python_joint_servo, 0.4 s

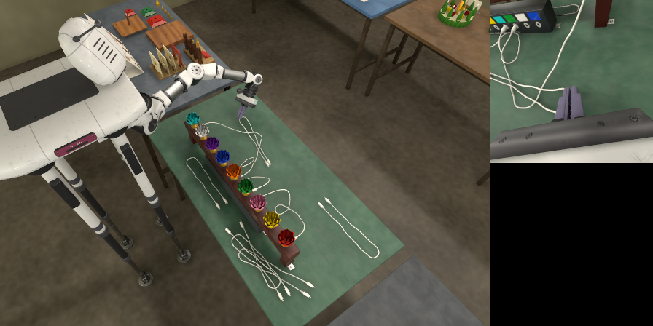R joints -27 93 126 52 37 101 147, 749 7 860, -67 -25 -70, -33 94 -3, 2. Torso joints 685. Base. Camera 53 -1069 2248, 32 47 -82, 81 -58 -2
arm.servo_j([-0.472, 1.614, 2.197, 0.914, 0.639, 1.764, 2.562])
arm.gripper.move(0.002)
torso.move(0.685)
base.move(0.000, 0.000, 0.000)

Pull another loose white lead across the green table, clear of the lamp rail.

arm.servo_j([-0.445, 1.547, 2.220, 0.832, 0.690, 1.758, 2.604])
arm.gripper.move(0.000)
